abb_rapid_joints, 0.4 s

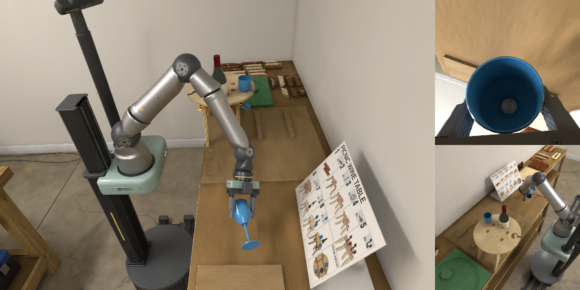R joints -9 43 -29 110 -48 35 96, 497 -271 98, -8 -70 -71, 91 25 -34, 67. Torso joints 576. Base. Camera 501 -913 929, -8 78 -62, 100 4 -8
MoveAbsJ [-8.9,43.2,-28.5,109.8,-47.8,35.4,96.1], vmax, fine, tool0;
g_MoveTo 67.0;
Set_torso [576.3];
Set_base [0.0,0.0,0.0];

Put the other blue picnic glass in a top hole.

MoveAbsJ [-1.2,36.8,-17.7,107.5,-44.8,48.0,61.0], vmax, fine, tool0;
g_MoveTo 64.4;
